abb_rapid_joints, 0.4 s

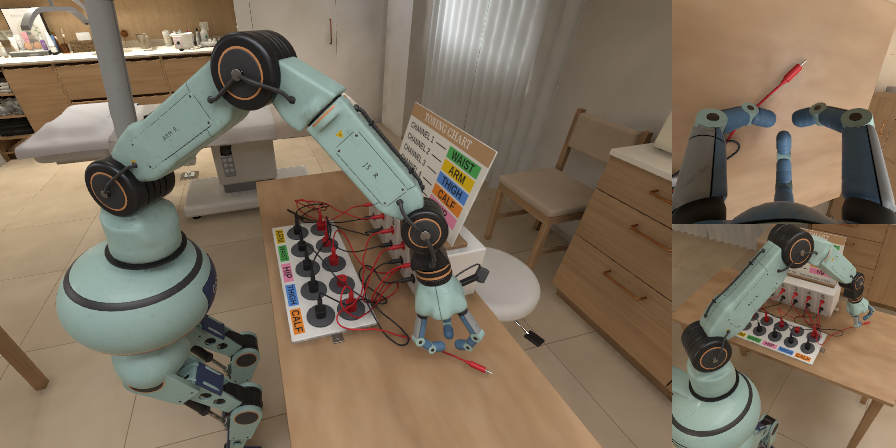R joints 31 42 86 -11 26 95, 521 -368 56, 20 -30 -93, -44 -88 18, 21, tips 0 -19 133, 16 9 133, -16 9 133. Torso joints 272. Base. Camera 232 -704 612, 18 80 -57, 97 -24 -2
MoveAbsJ [30.8,42.4,86.4,-11.3,25.7,94.7], vmax, fine, tool0;
g_MoveTo 21.1;
Set_thumb [0.0,-18.6,132.6];
Set_index [16.3,9.1,132.6];
Set_middle [-16.0,9.0,133.0];
Set_torso [272.0];
Set_base [0.0,0.0,0.0];

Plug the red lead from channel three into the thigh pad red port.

MoveAbsJ [30.6,43.6,85.5,-11.6,25.4,95.5], vmax, fine, tool0;
Set_thumb [0.0,-18.5,132.2];
Set_index [16.2,9.0,132.7];
Set_middle [-15.9,8.9,133.0];
